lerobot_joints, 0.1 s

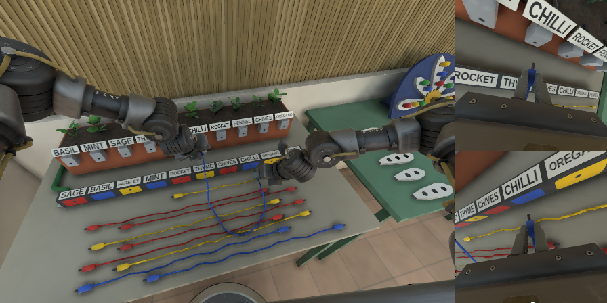R joints 84 40 -117 116 -29 -32 -35, 523 -163 53, 44 36 -82, 13 -93 -34, 13. L joints 102 11 -125 102 -41 -27 10, 603 47 124, 52 -22 -82, 14 -93 34, 14. Torso joints 754. Base. Camera 130 -8 648, 66 -6 -75, -10 -100 0
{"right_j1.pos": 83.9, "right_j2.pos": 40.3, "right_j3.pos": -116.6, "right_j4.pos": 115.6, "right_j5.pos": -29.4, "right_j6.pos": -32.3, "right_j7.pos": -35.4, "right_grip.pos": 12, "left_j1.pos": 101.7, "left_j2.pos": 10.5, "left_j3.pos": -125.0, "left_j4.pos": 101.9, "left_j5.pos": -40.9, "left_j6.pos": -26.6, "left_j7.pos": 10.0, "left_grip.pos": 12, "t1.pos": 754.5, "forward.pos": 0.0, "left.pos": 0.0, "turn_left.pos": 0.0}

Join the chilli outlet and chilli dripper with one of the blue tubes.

{"right_j1.pos": 81.9, "right_j2.pos": 39.9, "right_j3.pos": -116.6, "right_j4.pos": 112.9, "right_j5.pos": -27.1, "right_j6.pos": -31.0, "right_j7.pos": -38.4, "right_grip.pos": 0, "left_j1.pos": 99.7, "left_j2.pos": 10.5, "left_j3.pos": -124.7, "left_j4.pos": 99.0, "left_j5.pos": -39.9, "left_j6.pos": -26.1, "left_j7.pos": 7.3, "left_grip.pos": 0, "t1.pos": 754.4, "forward.pos": 0.0, "left.pos": 0.0, "turn_left.pos": 0.0}
